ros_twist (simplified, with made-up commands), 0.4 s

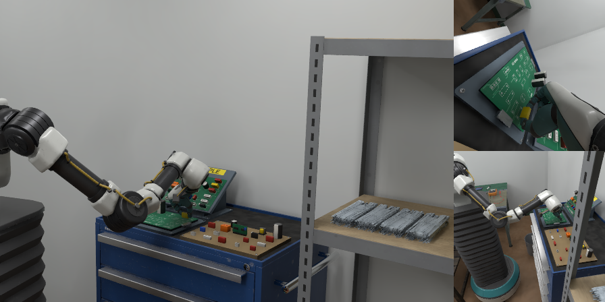R 573 -378 29, 49 -10 -87, 27 96 4, 12, tips 15 27 124, 15 63 125, 6 45 64, -10 41 58, -22 41 52. Base. Camera -1174 -1110 590, 93 31 -18, 32 -95 3

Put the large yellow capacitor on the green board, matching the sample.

twist: {linear: {x: 0.003, y: 0.002, z: -0.005}, angular: {x: -0.02, y: 0.00, z: 0.00}}
gripper: {position: 0.000}
thumb: {thumb_x: 0.000, thumb_y: 0.000, thumb_z: 0.000}
index: {index_x: 0.000, index_y: 0.000, index_z: 0.000}
middle: {middle_x: 0.000, middle_y: 0.000, middle_z: 0.000}
ring: {ring_x: 0.000, ring_y: 0.000, ring_z: 0.000}
little: {little_x: 0.000, little_y: 0.000, little_z: 0.000}
cmd_vel: {linear: {x: 0.000, y: 0.000}, angular: {z: 0.000}}
